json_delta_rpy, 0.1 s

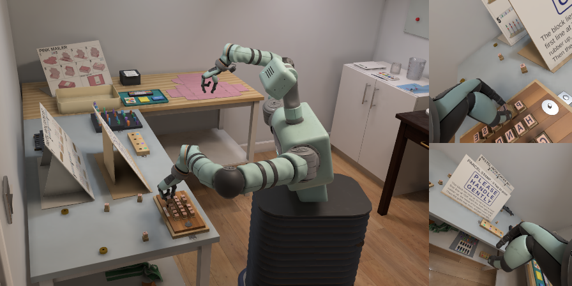R 398 -400 303, 0 0 -100, 100 0 0, 10, tips 13 23 104, 13 55 105, 5 36 62. L 556 119 65, -11 -24 -96, -91 -36 19, 4, tips 13 -27 104, 14 -49 106, 5 -37 56. Base. Camera 504 1485 970, -7 -89 -44, -100 5 5

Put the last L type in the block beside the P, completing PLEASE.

{"left": {"position": {"x": 0.1, "y": 0.1, "z": -3.2}, "grip": 0.00}}
